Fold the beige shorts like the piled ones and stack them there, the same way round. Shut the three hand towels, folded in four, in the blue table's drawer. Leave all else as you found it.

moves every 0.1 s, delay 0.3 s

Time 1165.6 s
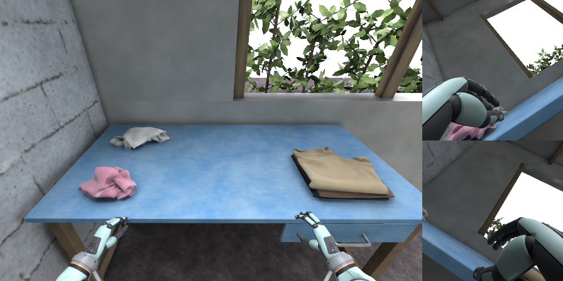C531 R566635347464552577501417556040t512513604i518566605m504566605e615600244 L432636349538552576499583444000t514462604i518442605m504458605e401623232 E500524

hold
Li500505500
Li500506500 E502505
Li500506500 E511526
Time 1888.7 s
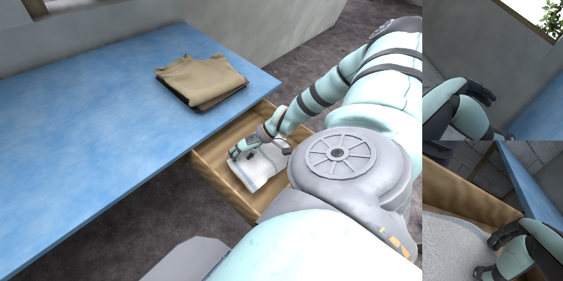C553 R539650343500600500401500487038t513514604i518565605m503565605e583539334 L367591270453571553547571447054t513494605i518427605m503427605e421616176 E457549

hold
Rt499500500
Rm501499500
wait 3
R500494499
R500489499
R501483499
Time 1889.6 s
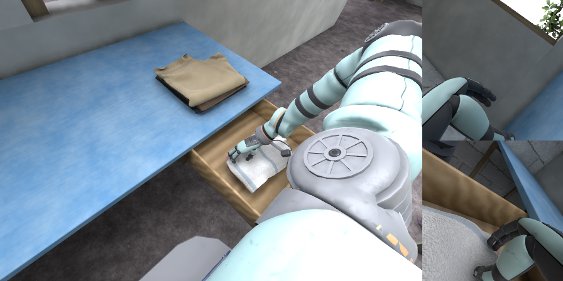C553 R539651343500600500401500487037t513515604i518565605m504564605e583539334 L367591270453571553547571448054t513494605i518427605m503427605e421616176 E457549

R501478499m499500500
R502474498500501502500
R504473497499503503500
R512471495499506504500
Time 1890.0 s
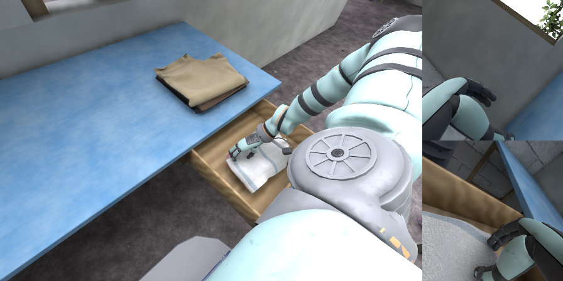C553 R539646343500600500401500487037t512515604i518565605m504564605e585534331 L367591270453571553547571448054t513494605i518427605m503427605e421616176 E457549

R519471493500508505500
R518476493500506505500
R513483494499504503500
R507491496
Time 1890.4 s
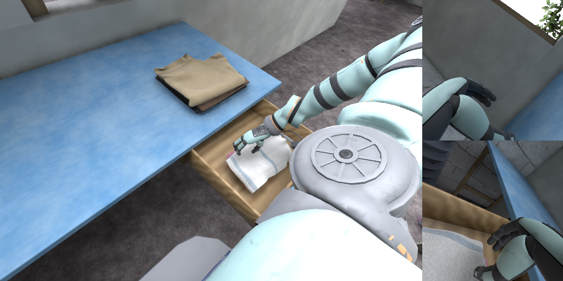C553 R543634341495600500400495493037t512515604i518565605m503564605e594526320 L367591270453571553547571448054t513494605i518427605m503427605e421616176 E457549

hold
hold
hold
R507497495501503502500
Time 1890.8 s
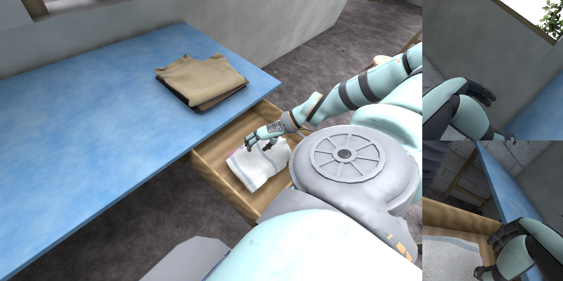C553 R547628340492600500400492499037t512515604i518565605m503564605e597524316 L367591270453571553547571448054t513494605i518427605m503427605e420616176 E457549

R514495491501506504500e505494490
R522493488501510506500e506491486
R528492485502512507500e507490482
R530493483502513508500e506492484
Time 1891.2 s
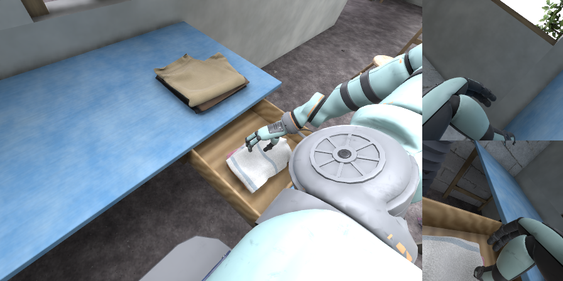C553 R548628339491600500400491500037t512515604i518565605m503564605e598523314 L367591270453571553547571447054t513494605i518427605m503427605e421616176 E457549

R530495482502514508500e504494490
R530497483502513507500e501496497
R530498483502513507500e498500504
R530498482501513508500e495505511
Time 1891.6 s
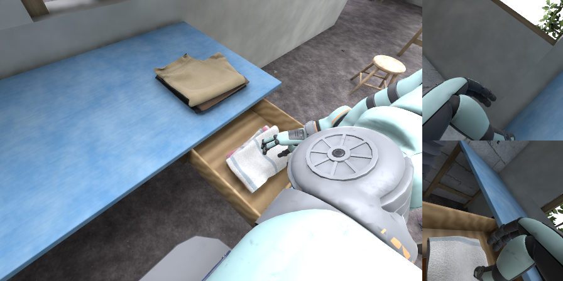C553 R561625332479598506404478520037t512515604i518565605m503564605e601518306 L367590270453571553547571448054t513494605i518427605m503427605e420616176 E457549

R530499482501513508500e492511521
R530500482503513507500e489521531
R531501481504513506500
R533505479504513506500
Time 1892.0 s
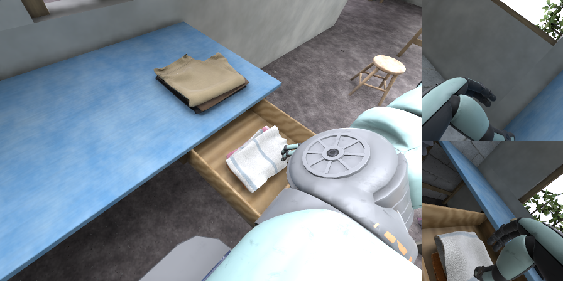C553 R574624325470594514414467538037t512515604i518565605m503564605e599520311 L367591270453571553547571447054t513494605i518427605m503427605e420616176 E457549

R534509477504514507500e500556517
R531513478504514506500e509555501
R527515480504513506500e514545488 Le500501500
R519517485504511505500e514536484
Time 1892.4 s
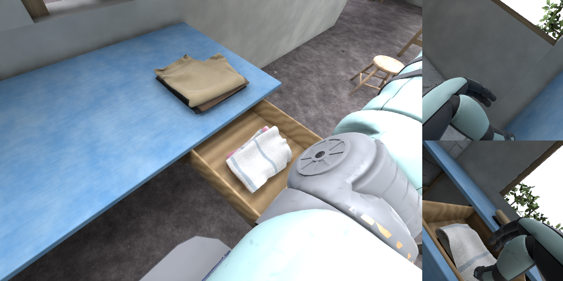C553 R588626317465590526427456552037t512515604i518565605m503564605e596539323 L367591270453571553547571447054t513494605i518427605m503427605e420616176 E457549

R510520491503508503500e510528486
R504525496e507523488
R502529499e504526490
R501523499
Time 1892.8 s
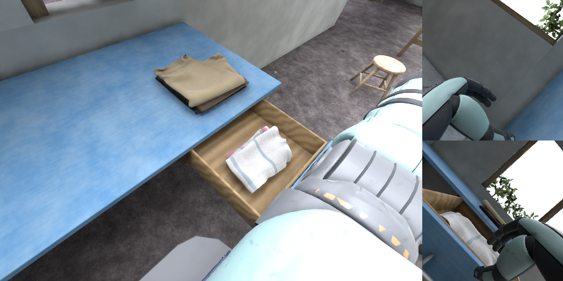C553 R598634311464585538441448561037t512515604i518565605m503564605e601556317 L366591270453571553547571448054t513494605i518427605m503427605e420616176 E457549

R500515499
R499508499
hold
hold
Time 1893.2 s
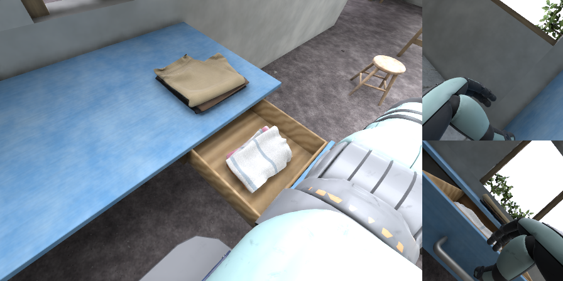C553 R600645310464585539442447562037t512515604i518565605m503564605e602565314 L367591270453571553547571447054t513494605i518427605m503427605e420616176 E457549

hold
R499502500t501500500
R499507501t501503500i500497500m500497500
R498512501t501505499m500498499
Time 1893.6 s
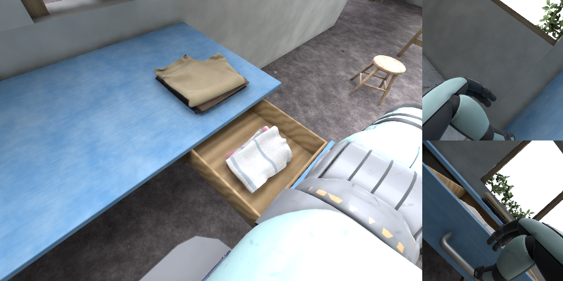C553 R600646310464585539442447562037t512515604i518565605m503564605e602566314 L367591270453571553547571448054t513494605i518427605m503427605e420616176 E457549

R497515502t501519496i499488498m501493498
R496514502t500504500i499497500m500498500
R496513503t501514497i499490498m500494499
R495512504t499491502i500505501m500502501
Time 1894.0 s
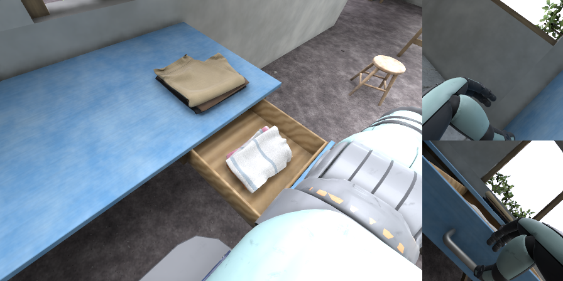C553 R599651311464585539442447562032t513518604i518562605m503562605e601571313 L367591270453571553547571448054t513494605i518427605m503427605e420616176 E457549

R495511504
R495509505m500504501
R494508504
R496505503
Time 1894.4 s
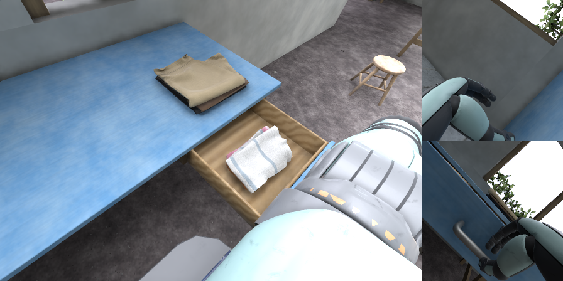C553 R597658313464585539442447562019t513525603i517557605m503558605e599575313 L367591270453571553547571448054t513494605i518427605m503427605e420616176 E457549

R498502502
R498500501
hold
R500499499
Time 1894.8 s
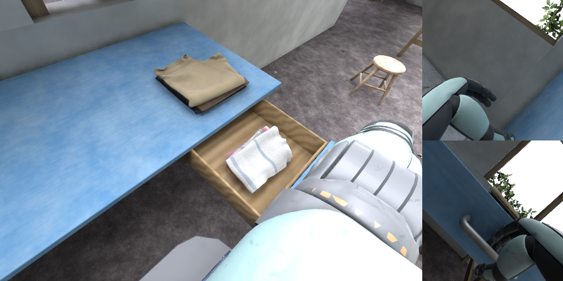C553 R595661315464585539442447562031t512518605i517561605m503561605e598578313 L367591270453571553547571448054t513494605i518427605m503427605e420616176 E457549

hold
Rt501504500i500497500m500497500
Rt501506500i500495500m500495500
Rt500506500i500495500m500495500
Rt500505500i500494500m500495500
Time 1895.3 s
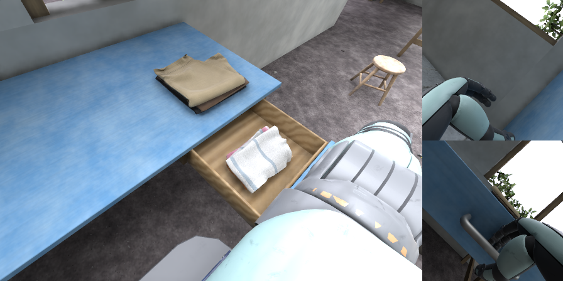C553 R595662315464585539442447562031t512517605i517561605m503561605e597578313 L367591270453571553547571448054t513494605i518427605m503427605e420616176 E457549

Rt500504500i500494500m500495500
Rt500504500i500494500m500495500
Rt500505500i500494500m500495500
Rt500505500i500494500m500495500
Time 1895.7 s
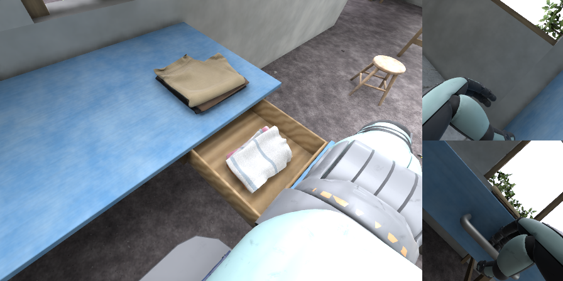C553 R595662315464585539442447562020t513523605i517556605m503556605e597578313 L367591270453571553547571448054t513494605i518427605m503427605e420616176 E457549

Rt500505500i500494500m500495500
Rt500505500i500494500m500495500
Rt500505500i500494500m500495500
Rt500505500i500498499m500495500
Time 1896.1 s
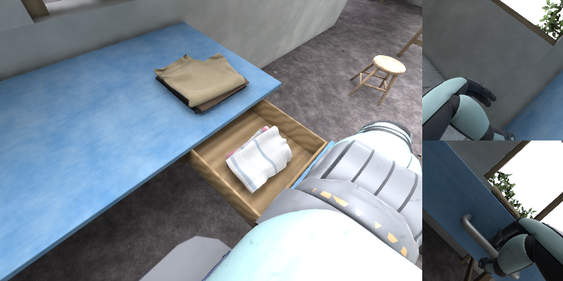C553 R595662315464585539442447562007t513529605i517548606m503549605e597578313 L367591270453571553547571448054t513494605i518427605m503427605e420616176 E457549

Rt500502499i500494498m500499499
Rt501509496i499488496m500498498
Rt502518492i499483493m500496497
Rt503523489i498480491m501494497
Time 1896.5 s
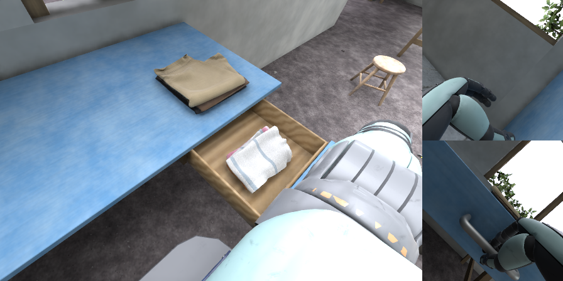C553 R595661316464585539442447562000t513533605i518548607m503544606e598578313 L367591270453571553547571448054t513494605i518427605m503427605e421616176 E457549

hold
R501498497
R498498500i497484492m500498499
R494497505
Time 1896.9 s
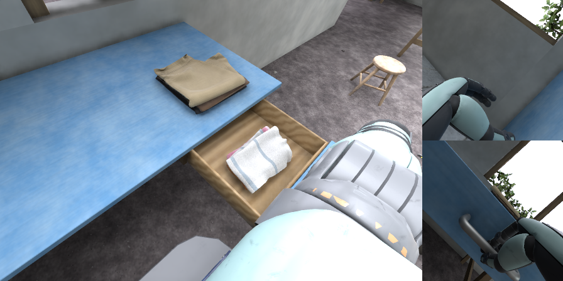C553 R595662316464585539442447562000t514535604i521544606m504541603e597578313 L367591270453571553547571447054t513494605i518427605m503427605e421616176 E457549

R489497510
R485497514i499486493
R484497516
R484497516
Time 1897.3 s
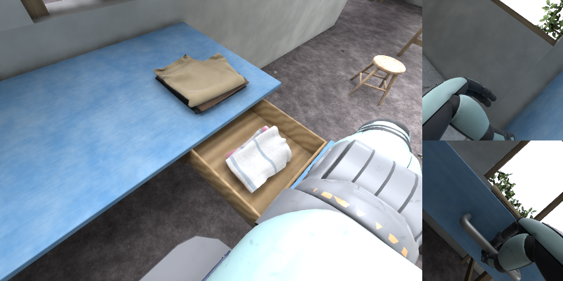C553 R593662318464585539442447562000t513535603i517542605m504540603e596577315 L367591270453571553547571448054t513494605i518427605m503427605e420616177 E457549

R484497516i499485493
R485497516
R485497516
R484497516e497492507
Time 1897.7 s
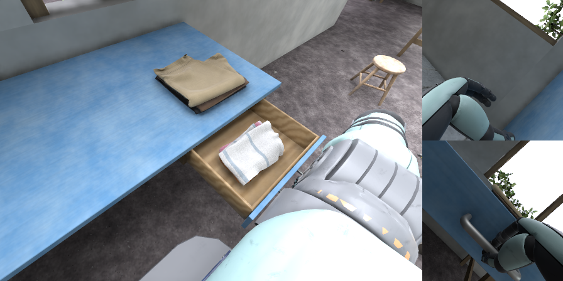C553 R587662324464585539442447562000t513536603i517542605m504540603e593574320 L367591270453571553547571448054t513494605i518427605m503427605e420616176 E457549

R484497515e498492506
R485497515
R484497515
R484497515
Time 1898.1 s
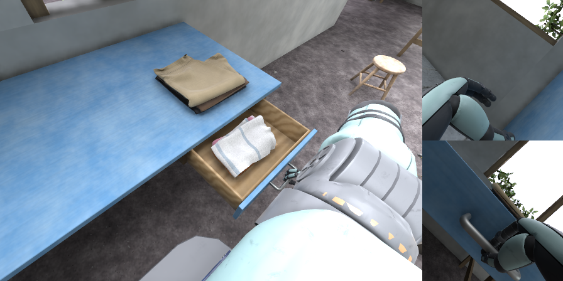C553 R580662332464585539442447562000t513536603i519542605m504539603e592571323 L367591270453571553547571448054t513494605i518427605m503427605e420616176 E457549

R484497515
R485497515
R485497515
R485497515
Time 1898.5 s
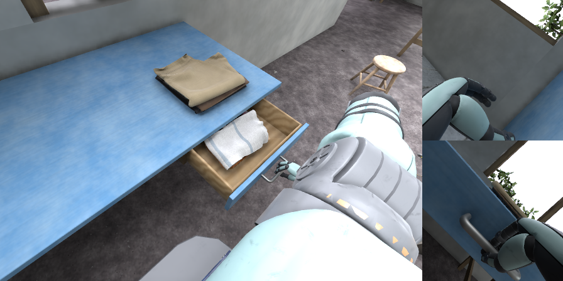C553 R574662339464585539442447562000t513536603i519542605m504539602e589569326 L367591270453571553547571448054t513494605i518427605m503427605e420616176 E457549

R488498511
R493497507
R497497503
hold
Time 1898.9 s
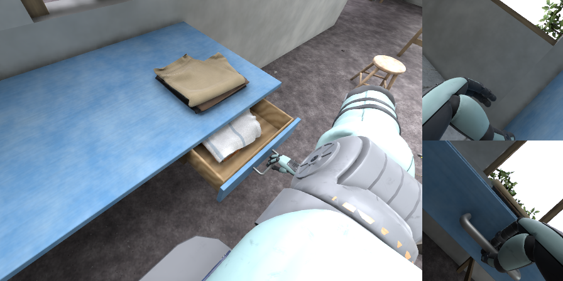C553 R567662345464585539442447562000t513536603i519542605m504539602e587567328 L367591270453571553547571448054t513494605i518427605m503427605e420616176 E457549

R500497499
hold
R499497500
R495497504
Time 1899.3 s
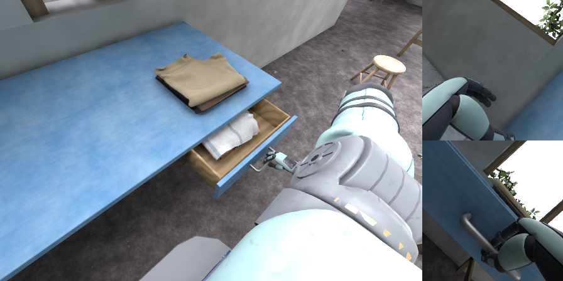C553 R566662347464585539442447562000t513536603i519542605m504539602e587567329 L367591270453571553547571447054t513494605i518427605m503427605e420616176 E457549

R491497509
R486497514e492496507
R482497518e489497509
R480497520
R481497519t503521490
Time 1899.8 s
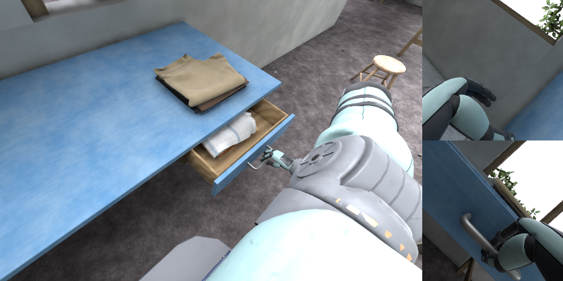C553 R562662351464585539442447562000t513536603i519542605m504539602e585566330 L367591270453571553547571448054t513494605i518427605m503427605e420616176 E457549

R483497517
R484497516
R484497515
R485497515
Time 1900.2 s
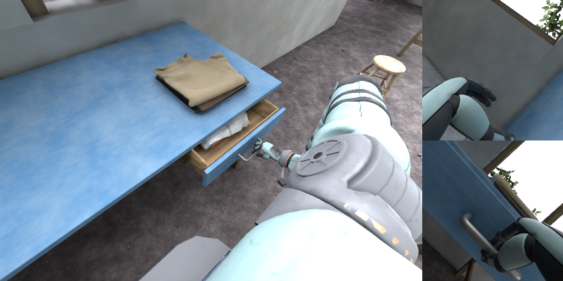C553 R555662359464585539442447562000t513536603i519542605m504539602e581565333 L367590270453571553547571447054t513494605i518427605m503427605e420616176 E457549

R486497513
R487497512
R489497511
R490497510
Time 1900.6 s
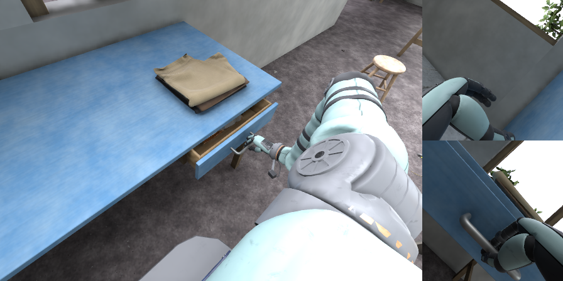C553 R549662365464585539442447562000t513536603i519542605m504539602e579565335 L367590270453571553547571447054t513494605i518427605m503427605e420616176 E457549

R491497508
R491497508
R492497508e493500504
R493497506t504521490
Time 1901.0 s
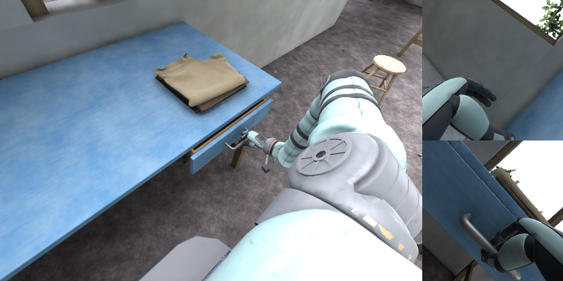C553 R544662371464585539442447562000t513536603i519542605m504539602e577565336 L367590270453571553547571447054t513494605i518427605m503427605e420616176 E457549

R493497505
R494497505
R496497503
R498497501
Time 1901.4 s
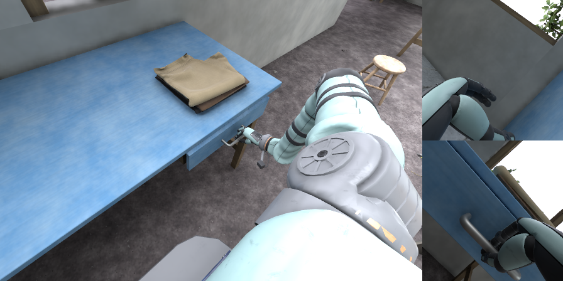C553 R541662374464585539442447562000t513536603i519542605m504539602e574565337 L367590270453571553547571447054t513494605i518427605m503427605e420616176 E457549

hold
hold
hold
hold
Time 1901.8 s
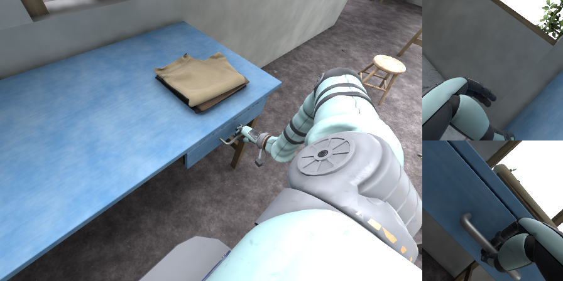C553 R540662375464585539442447562000t514536603i519542605m504539602e574565338 L367590269453571553547571447054t513494605i518427605m503427605e420616176 E457549

R499497500
R498497501
R498497501
R498497501
R498497501
hold
R498497500
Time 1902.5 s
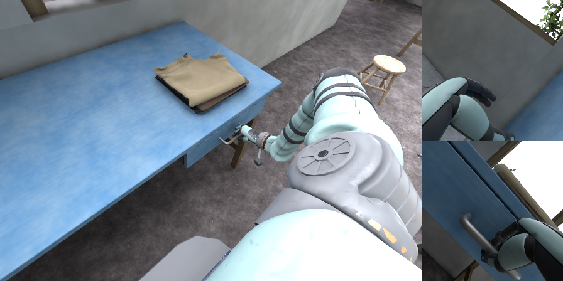C553 R539662376464585539442447562000t514536603i519542605m504539602e574565338 L367590270453571553547571447054t513494605i518427605m503427605e420616176 E457549

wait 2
R498497501
hold
R498497501
R497497502i497487494
hold
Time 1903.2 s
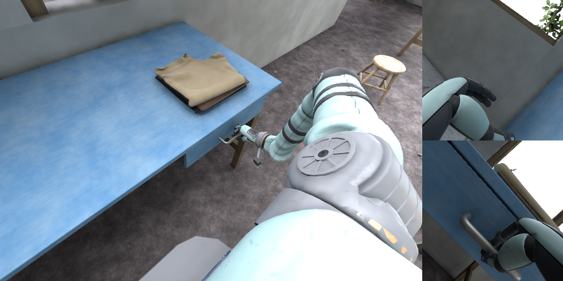C553 R538662377464585539442447562000t514536603i519542605m504539602e573565338 L367590270453571553547571448054t513494605i518427605m503427605e420616176 E457549

Rt504522489i497487494
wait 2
R499497499
R501497498t503517492i498490495
R501497498t501506498i499496499m500499500
Rt500499500i500500499m500501500
Rt500498500i500501500m500502500
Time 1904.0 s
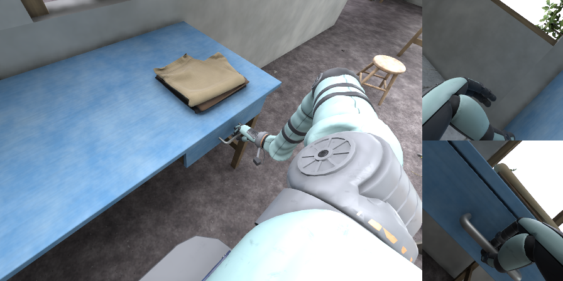C553 R538662377464585539442447562000t513536603i519542605m504539602e573566338 L367590270453571553547571448054t513494605i518427605m503427605e420616176 E457549

Rt500498500i500501499m500503500
Rt500499500i500501499m500503500
Rt500495500i500507499m500507501
Rt500487500i500512497m500514502
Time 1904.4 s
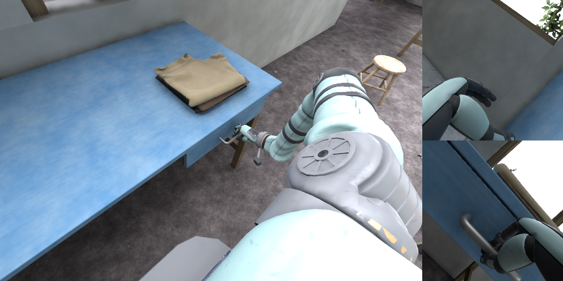C553 R539661376464585539442447562000t513532604i519544606m504540602e574565338 L367590269453571553547571447054t513494605i518427605m503427605e421616176 E457549

Rt500484500i499518496m500517502
Rt500490500i499514499
Ri499508501m499508501
Ri499502502
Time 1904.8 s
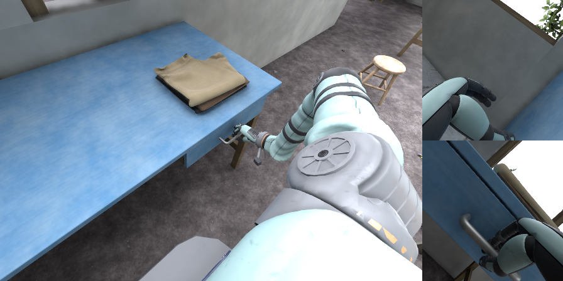C553 R539661376464585539442447562012t513525604i519550604m504550604e574565338 L367590269453571553547571448054t513494605i518427605m503427605e421616176 E457549

hold
Ri500499501
hold
hold
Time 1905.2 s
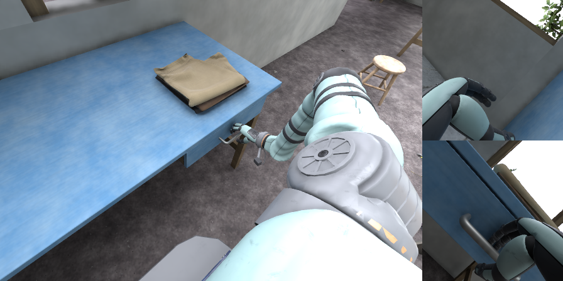C553 R539661376464585539442447562030t513518604i518561605m503561605e574565338 L367590270453571553547571448054t513494605i518427605m503427605e421616176 E457549

R500496499
R501493498
R503489496
R505486494
R506484493
R507483491t499498500i500502499m500502500
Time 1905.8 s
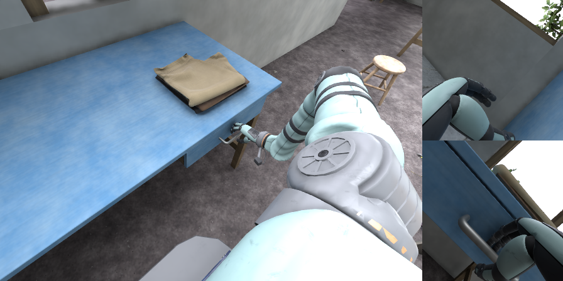C553 R539660376464585539442447562030t513518604i518561606m503561605e575563338 L367590270453571553547571447054t513494605i518427605m503427605e421616176 E457549

R508482490
R509481490t499497500i500503500m500503500
R511479487t500493500i500507500m500507500
R514477484t500497500i500503500m500503500
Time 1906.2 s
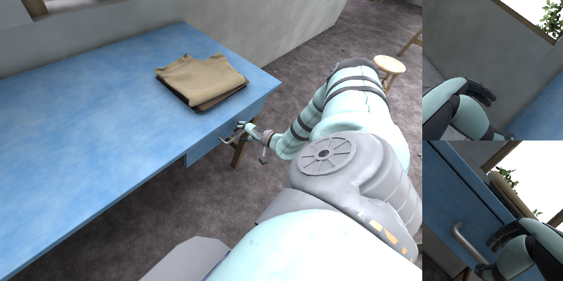C553 R542653373464585539442447562031t513517604i518561605m503562605e580556336 L367590270453571553547571448054t513494605i518427605m503427605e421616176 E457549

R516476482t500492500i500507500m500507500
R517476480t500498500i500502500m500502500
R518477478499496499500t500493500i500507500m500507500
R519478478498493498500t500498500i500501500m500501500
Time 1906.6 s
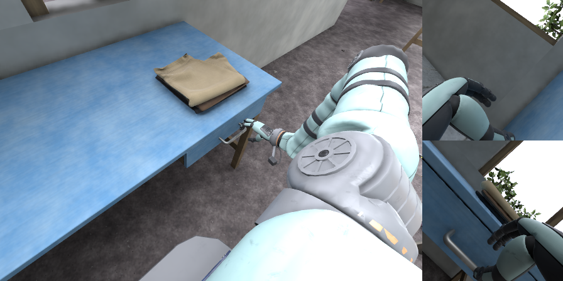C553 R547644367464585539442447562041t513512604i518566605m503567605e586546332 L367590270453571553547571448054t513494605i518427605m503427605e421616176 E457549

R520479477497492498500t500493500i500507500m500506500
R521481476497492498500t500498500i500501500m500501500
R517486480498494499500t500494500i500507500m500507500
R511491486499496499500t500490500i500510500m500511500
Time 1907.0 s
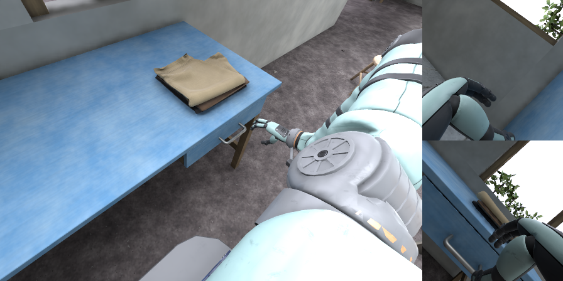C553 R555635357464587535437450560051t512507604i518571605m503571605e592535326 L367590270453571553547571448054t513494605i518427605m503427605e420616176 E457549

R506495492t500485499i500514499m500516500
hold
Ri500506499
hold
